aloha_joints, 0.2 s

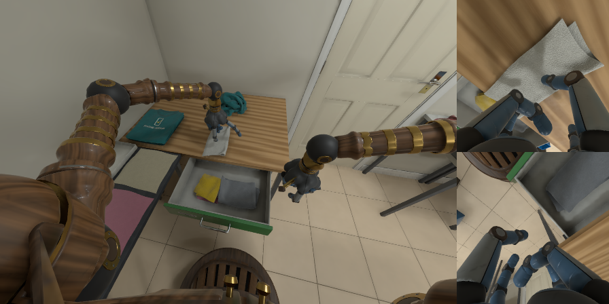R joints 53 108 -108 141 82 -64 88, 468 -193 886, 9 0 -100, 100 0 9, 40, tips 0 -27 179, -26 0 114, 0 32 179, -60 0 179. L joints 34 93 -107 80 97 -74 -132, 786 210 840, -1 0 -100, 100 7 -1, 55, tips 0 37 179, -26 0 114, 0 -37 179, -139 0 161. Torso joints 244. Base. Head 11 49. Camera 114 14 1486, 64 12 -76, 18 -98 0
[0.599, 1.631, -1.868, 1.401, 1.693, -1.292, -2.296, 0.28, 0.000, 0.037, 0.179, -0.026, 0.000, 0.114, 0.000, -0.037, 0.179, -0.139, 0.000, 0.161, 0.925, 1.889, -1.893, 2.465, 1.427, -1.121, 1.541, 0.20, 0.000, -0.027, 0.179, -0.026, 0.000, 0.114, 0.000, 0.032, 0.179, -0.060, 0.000, 0.179, 0.244, 0.000, 0.000, 0.000, 0.184, 0.855]

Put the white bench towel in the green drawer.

[0.586, 1.611, -1.873, 1.372, 1.677, -1.282, -2.306, 0.28, 0.000, 0.037, 0.179, -0.025, 0.000, 0.114, 0.000, -0.037, 0.179, -0.140, 0.000, 0.160, 0.926, 1.889, -1.892, 2.465, 1.428, -1.121, 1.541, 0.21, 0.000, -0.027, 0.179, -0.026, 0.000, 0.114, 0.000, 0.032, 0.180, -0.060, 0.000, 0.179, 0.244, 0.000, 0.000, 0.000, 0.184, 0.855]
